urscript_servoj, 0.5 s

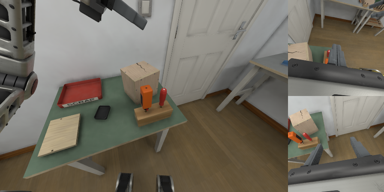R joints 98 115 -45 137 -67 76 10, 295 -350 403, 77 17 -61, 29 -95 10, 76. L joints 78 31 -32 112 -83 84 5, 398 26 435, 22 -82 -53, -96 -26 1, 0. Torso joints 360. Base. Head 3 46. Camera 121 4 475, 70 3 -72, 5 -100 0
servoj([1.7017, 2.0075, -0.7879, 2.3831, -1.1649, 1.3184, 0.1823]) # right
rq_move(79) # right
servoj([1.3655, 0.5413, -0.5561, 1.9588, -1.4541, 1.4676, 0.0832]) # left
rq_move(255) # left
set_torso([0.360])
set_base([0.000, 0.000, 0.0000])
set_head([0.0489, 0.7983])

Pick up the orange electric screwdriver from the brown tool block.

servoj([1.5578, 1.4264, -0.7792, 2.4859, -1.6020, 1.4200, 0.7464]) # right
servoj([1.1702, 0.6534, -0.6400, 2.0674, -1.6417, 1.3830, 0.0954]) # left
